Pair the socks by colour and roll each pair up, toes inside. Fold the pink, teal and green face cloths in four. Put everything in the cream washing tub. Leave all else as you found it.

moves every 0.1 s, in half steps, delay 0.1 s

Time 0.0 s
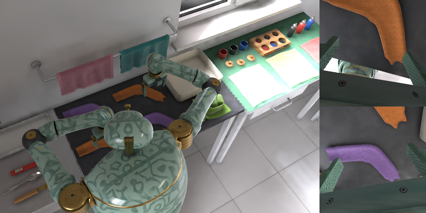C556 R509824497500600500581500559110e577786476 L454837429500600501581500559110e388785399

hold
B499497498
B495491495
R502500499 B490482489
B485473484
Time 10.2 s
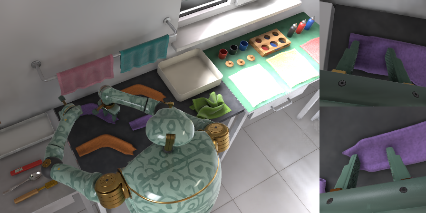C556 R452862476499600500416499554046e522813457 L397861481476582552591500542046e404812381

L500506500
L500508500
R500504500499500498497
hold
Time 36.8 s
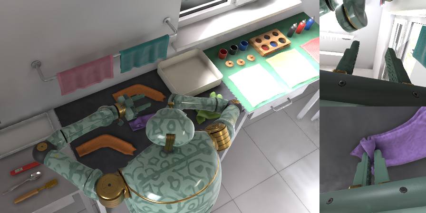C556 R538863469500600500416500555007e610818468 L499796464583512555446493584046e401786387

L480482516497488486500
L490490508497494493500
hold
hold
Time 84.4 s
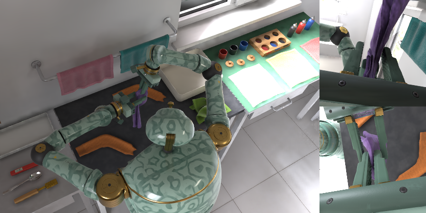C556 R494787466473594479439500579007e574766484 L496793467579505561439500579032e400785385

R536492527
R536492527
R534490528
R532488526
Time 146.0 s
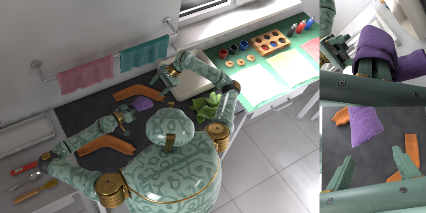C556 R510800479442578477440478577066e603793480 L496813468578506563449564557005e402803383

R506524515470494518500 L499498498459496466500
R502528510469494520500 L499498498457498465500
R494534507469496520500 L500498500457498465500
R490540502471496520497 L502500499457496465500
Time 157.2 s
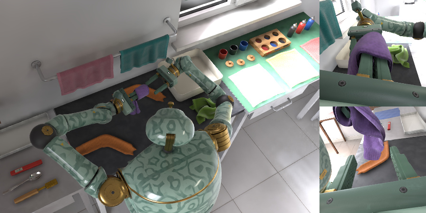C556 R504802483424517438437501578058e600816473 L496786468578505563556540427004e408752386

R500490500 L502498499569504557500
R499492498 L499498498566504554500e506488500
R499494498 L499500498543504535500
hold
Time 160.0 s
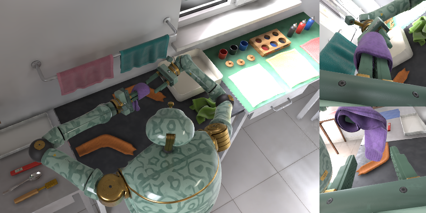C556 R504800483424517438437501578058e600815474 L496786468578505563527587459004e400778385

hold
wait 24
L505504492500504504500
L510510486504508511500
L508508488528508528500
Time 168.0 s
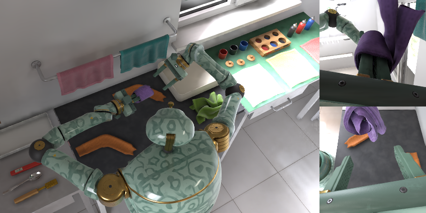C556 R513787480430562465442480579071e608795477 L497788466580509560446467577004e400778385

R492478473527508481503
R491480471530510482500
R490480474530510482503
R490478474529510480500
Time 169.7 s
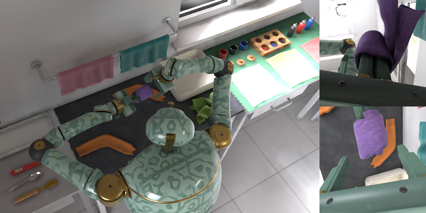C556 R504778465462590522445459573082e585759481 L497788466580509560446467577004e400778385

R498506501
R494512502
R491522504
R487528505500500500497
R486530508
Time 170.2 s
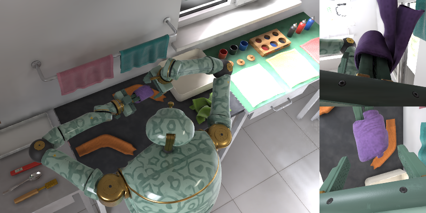C556 R503780466462590522445459573082e584761482 L497788466580509560446467577004e400778385

R486530508
R486530508
R488530507498500501496
R488528507
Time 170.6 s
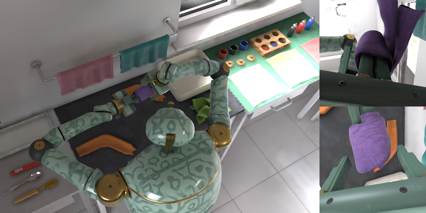C556 R500787468462590522445459573079e582766483 L497788466580509560446467577004e400778385

R489526504500498500491
R493516503
R496510500
hold
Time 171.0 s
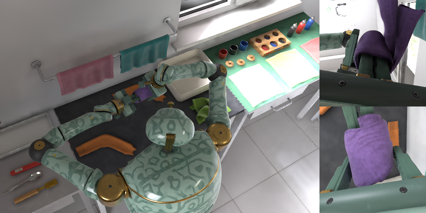C556 R498792469462590521445460573066e581770484 L497788466580509560446467577004e400778385

hold
R500498500
R500498500500500500490
hold
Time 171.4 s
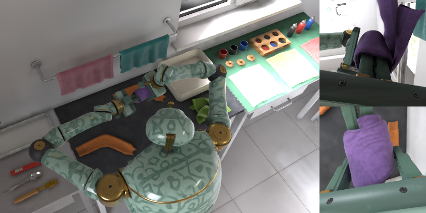C556 R497793469462590521445459573066e580771484 L497788466580509560446467577004e400778385

hold
hold
R502500499500500500490
hold
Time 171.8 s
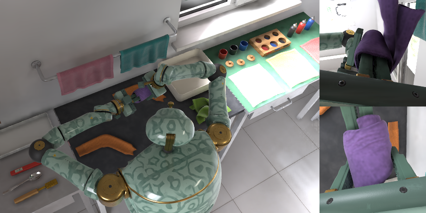C556 R497793469462590521445459573046e580771484 L497788466580509560446467577004e400778385

R502500499500500500497
R499498498
R499498498500500500490
R499498498500500500490
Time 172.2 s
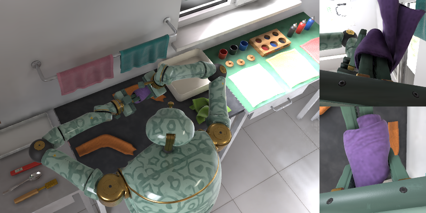C556 R497793469462590521444460573035e581771484 L497788466579508560445467577004e400778385

R500498500
hold
R500498500501502502490
hold
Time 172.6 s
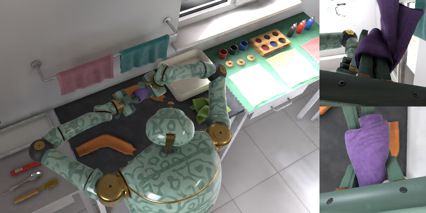C556 R497793469462590521444460573035e580771484 L497788466580508560445467577004e400778385

hold
R499500498500500500500
R499500498500500500493e496506501
Re496506501
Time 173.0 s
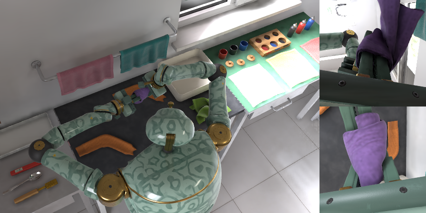C556 R497793470462590522445459573023e581771484 L497788466580509560446467577004e400778385

hold
hold
L501498502503500501500
hold
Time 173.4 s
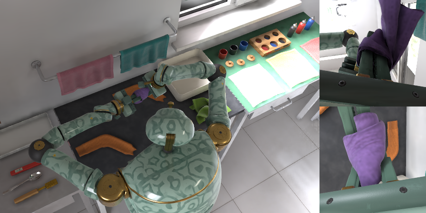C556 R497793470462590522445459573022e580771484 L497788466580509560446467577004e400778385

hold
hold
hold
L501498502500498500510
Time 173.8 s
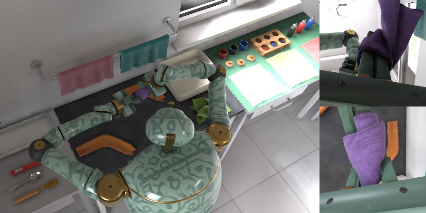C556 R497793470462590522445459573022e580771484 L497788466580509559446467577004e400777385

L501498502500498500506
hold
hold
hold
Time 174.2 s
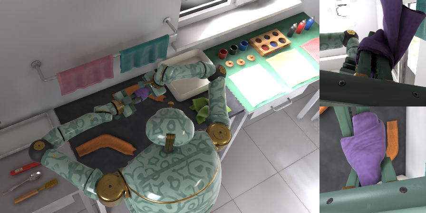C556 R497793470462590522445459573022e580771484 L497788465580509560446467577007e400779385

R500500494
hold
hold
L499498503
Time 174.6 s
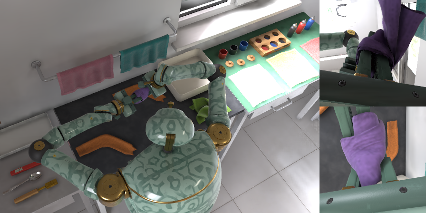C556 R497793470462590522445459573022e580771484 L497788465580509560446467577007e400778385

L496496501
L493496498
L490496497
R500500496500498500495 L490496497
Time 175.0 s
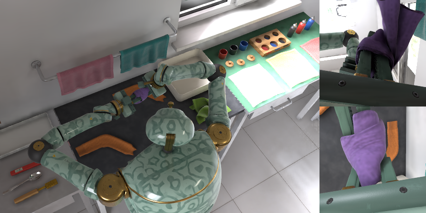C556 R497793469462590522445459573021e580771484 L496788465580509560446467577008e399778384

L492498495
R501500497500500500496 L493498494
L492496495
R502498499500500500496 L492496495e496492489
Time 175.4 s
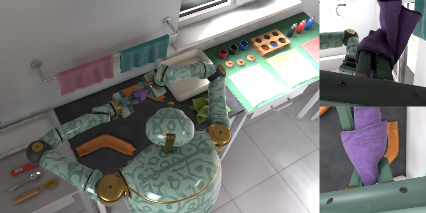C556 R497793469462590522445459573014e580771484 L495788464580509560446467577008e399776382

L493498492e496494489
L495500493e497496493
Le499498496
hold
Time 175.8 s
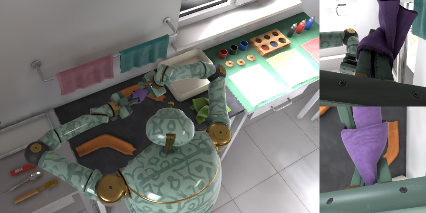C556 R497793469462590522445459573012e580771484 L493788463579509560445467577009e398774380

hold
hold
R501498497500500500504 L499498498500502500495
hold
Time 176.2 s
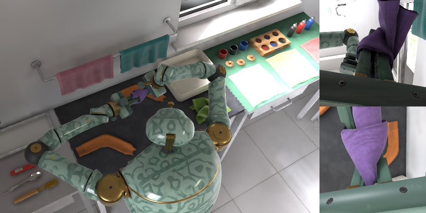C556 R497793469462590522445459573012e580771484 L493788463580509560446467577009e398775380

L500500500500500500500
L502500499
R500500500500500500508
L502498499
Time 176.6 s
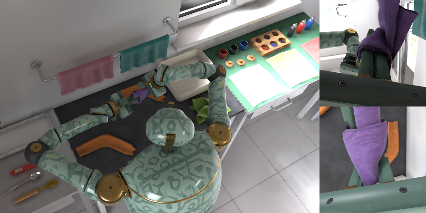C556 R497793469462590522445459573024e580771484 L493788463580509560446467577004e398773380

R502500499500500500508 L505500502
L508500503
R499498498500500500508 L510500505
R499498498 L510500505
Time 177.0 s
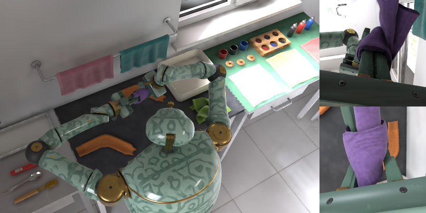C556 R497793469462590521445459573040e580771484 L494788464580509560446467577004e399774381

R499498498500500500508 L508500505
R502500499 L508500503
R502500499500500500508 L508498503
L508500503
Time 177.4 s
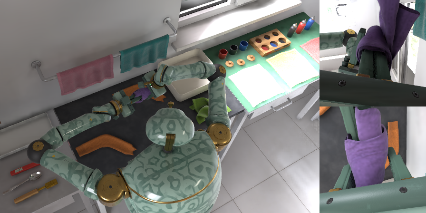C556 R497793469462590521445459573056e580771484 L496788465580509560446467577004e399776383

L508500505
L506500504
hold
hold
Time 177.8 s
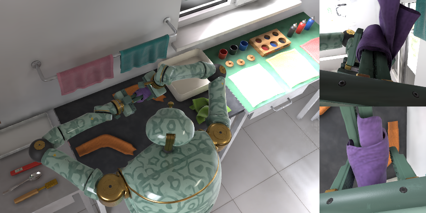C556 R497793469462590521445459573056e580771484 L497788466580509560446467577004e400778385

R499498498500500500510
R503492497
R507484495500498500506
R510474492498498501500
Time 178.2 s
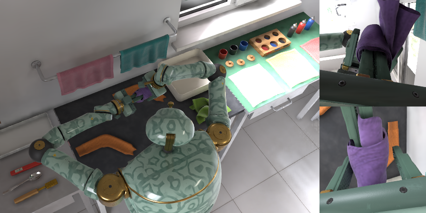C556 R498792469462590521445460573072e580771484 L497788466580509560446467577004e400778385

R511466489495498504500
R513464489493498505500
R513464489493498505500
R512464487493496505500
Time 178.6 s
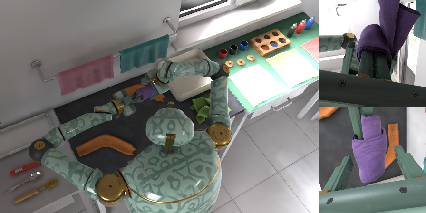C556 R500785467459590518445461574072e583767483 L497788466580509560446467577004e400778385

R508468486491496505494
R499474485491496505500
R489482483493498503494
R477490479493498503500
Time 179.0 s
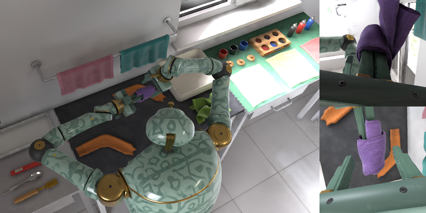C556 R501779464456589511444463574060e585765483 L497788466580509560446467577004e400778385

R468494478491496505495
R465496477491496505500
R468498478493496505497
R473498480495498504500
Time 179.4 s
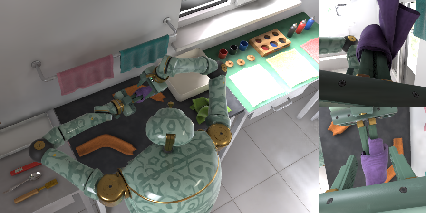C556 R494778460453588505444466575052e579765483 L497788466580509560446467577004e400778385

R482498486495498504500
R491498493
hold
hold
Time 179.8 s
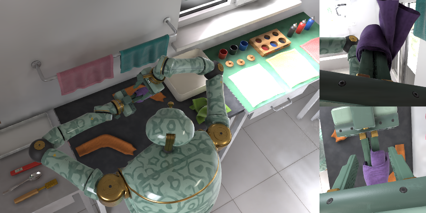C556 R491778457451587502443467575052e576765483 L497788466580509560446467577004e400778385

hold
R507496502503502497507e497496499
R517494506509504495521
R527490509514506491500
R534490515515508488506
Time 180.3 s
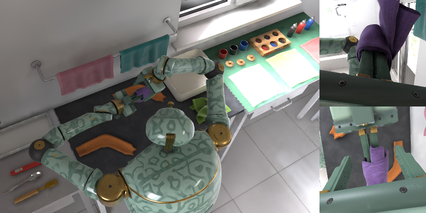C556 R493777458454588506444465575073e576764483 L497788466580509560446467577004e400778385

R535496519515508488500
R534504521513506489503
R531510525510506488500
R529510525508506488500
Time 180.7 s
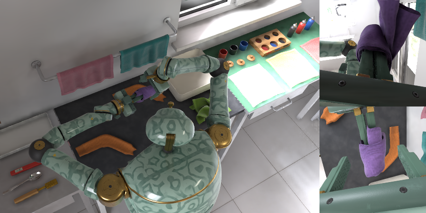C556 R500777463462591517445463574082e580759481 L497788466580509560446467577004e400778385

R524510523507504491500
R518506514504502494500
R509504507503502497500
R503500501502502499503
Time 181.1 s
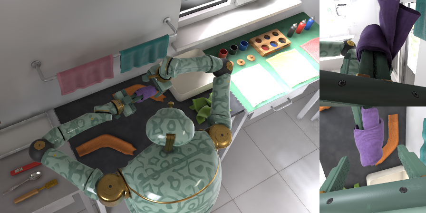C556 R504779467468592522444463574082e584758481 L497788466580509560446467577004e400778385

hold
hold
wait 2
R498506501
R496514501500500500496
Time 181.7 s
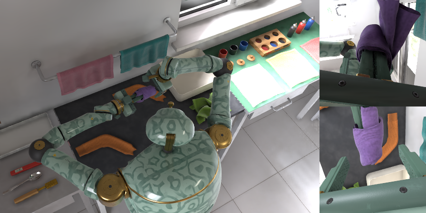C556 R504779467468592523445462575085e584757480 L497788466580509560446467577004e400778385

R493522503
R491528504
R489532504500498500500
R489530504500498500497
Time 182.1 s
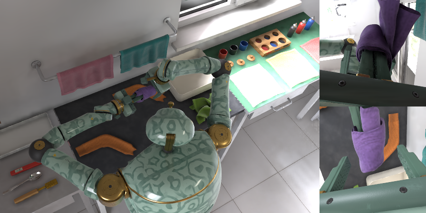C556 R503784468468592523445463575081e583760482 L497788466580509560446467577004e400778385

R489532504
R489532504500500500495e486530508
R491528504
R493524503500500500490
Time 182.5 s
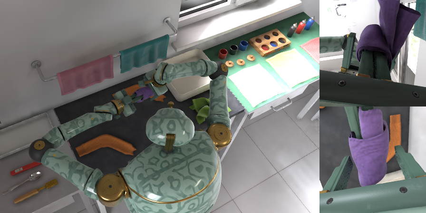C556 R500791469468592522444463574073e581766483 L497788466580509560446467577004e400778385

R494514502
R498506501
hold
hold
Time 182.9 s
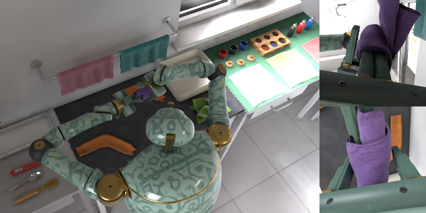C556 R499794470468592522444463574063e580769484 L497788466580509560446467577004e400778385

R500500500500500500488
hold
hold
R501498497500500500490
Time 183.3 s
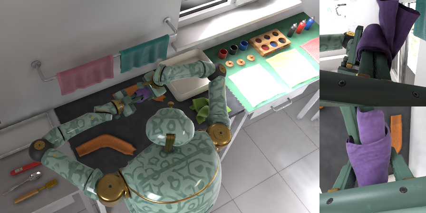C556 R499794470468592522444463574051e580769484 L497788466580509560446467577004e400778385

hold
R501498497500500500497
hold
R500498500500500500490
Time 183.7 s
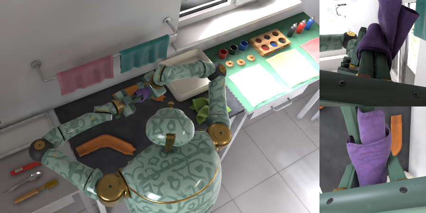C556 R499794470468592522444463574038e580769484 L497788466580509560446467577004e400778385

hold
hold
R501500497502500499490
R501500497502500499490
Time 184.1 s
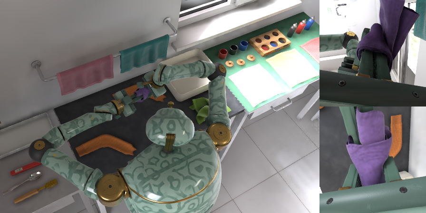C556 R499794470468592522444463574019e580769484 L497788466580509560446467577004e400778385

R501500497500500500497
hold
hold
hold
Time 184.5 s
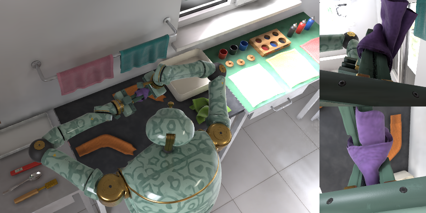C556 R499794470468592522444463574018e580769484 L497788466580509560446467577004e400778385

R500500496500500500491
hold
R501500497500498500496
R499500498500498500494
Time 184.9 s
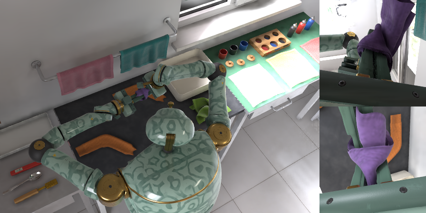C556 R499794470468592523445463574011e580769484 L497788466580509560446467577004e400778385

R499500498500500500495
hold
R500498496 L502498499
hold
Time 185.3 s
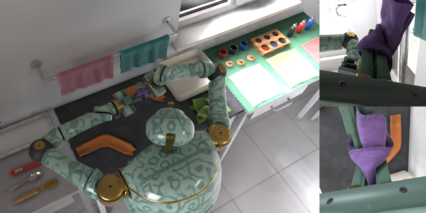C556 R499794470468592523445462574010e580769484 L497788466580509560446467577004e400778385

hold
hold
L503498501500500500510
L503498501500500500507
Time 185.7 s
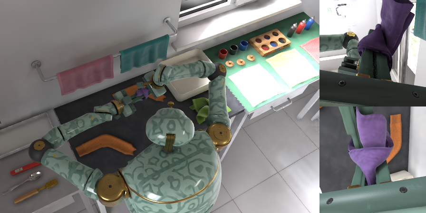C556 R499794470468592523445462574010e580769484 L497788466580509560446467577004e400778385

hold
hold
hold
hold
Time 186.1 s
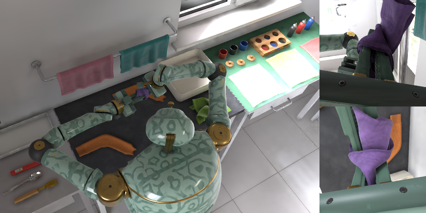C556 R499794470468592523445462574010e580769484 L497788466580509560446467577010e400778385

hold
L499500498
L497498497
L494498496
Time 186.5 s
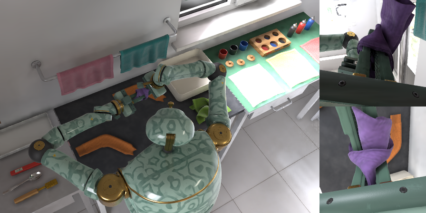C556 R499794470468592523444462574010e580769484 L497788465580509560446467577010e400778384

L493498494
L493500492
L493498492
hold
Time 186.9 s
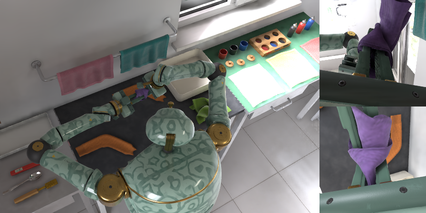C556 R499794470468592523444463574010e580769484 L495788464580509560446467577011e399776383

hold
hold
L497500497
L493500494
L493498492
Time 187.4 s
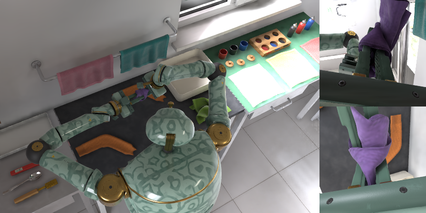C556 R499794470468592523444463574010e580769484 L494788464580509560446467577011e399775382

L493498492e496500491
L493498494
L493498494
hold
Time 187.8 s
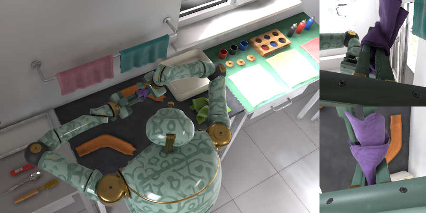C556 R499794470468592523444463574010e580769484 L493788463580509560446467577011e398775380

hold
hold
hold
L499500498500500500495
